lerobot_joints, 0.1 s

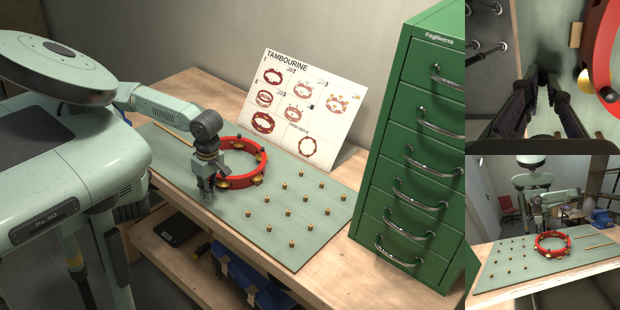R joints -69 107 66 144 61 89 10, 479 -43 38, 1 0 -100, 100 1 1, 12. Torso joints 591. Base. Camera -160 -754 929, 57 55 -62, 70 -71 1
{"j1.pos": -68.9, "j2.pos": 107.2, "j3.pos": 65.6, "j4.pos": 144.3, "j5.pos": 60.9, "j6.pos": 89.4, "j7.pos": 10.5, "grip.pos": 10, "t1.pos": 590.8, "forward.pos": 0.0, "left.pos": 0.0, "turn_left.pos": 0.0}

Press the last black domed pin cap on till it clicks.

{"j1.pos": -68.5, "j2.pos": 108.4, "j3.pos": 62.4, "j4.pos": 141.4, "j5.pos": 57.7, "j6.pos": 91.6, "j7.pos": 11.6, "grip.pos": 0, "t1.pos": 590.9, "forward.pos": 0.0, "left.pos": 0.0, "turn_left.pos": 0.0}
